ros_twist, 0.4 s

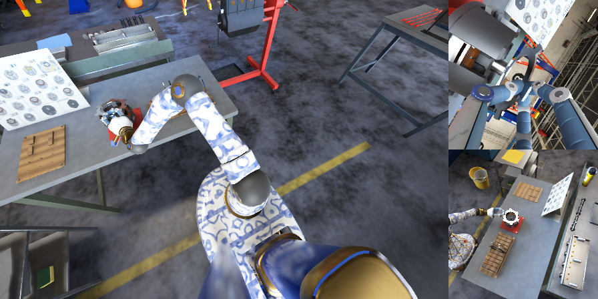R 657 377 151, 95 32 -5, 3 6 100, 0, tips 0 -7 145, 3 5 145, -6 4 145. Base. Camera -2 122 688, 42 -21 -88, -45 -89 0

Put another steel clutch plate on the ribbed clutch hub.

twist: {linear: {x: 0.000, y: 0.000, z: 0.000}, angular: {x: -0.01, y: 0.00, z: 0.04}}
gripper: {position: 0.052}
thumb: {thumb_x: 0.000, thumb_y: 0.000, thumb_z: 0.000}
index: {index_x: 0.000, index_y: 0.000, index_z: 0.000}
middle: {middle_x: 0.000, middle_y: 0.000, middle_z: 0.000}
cmd_vel: {linear: {x: 0.000, y: 0.000}, angular: {z: 0.000}}
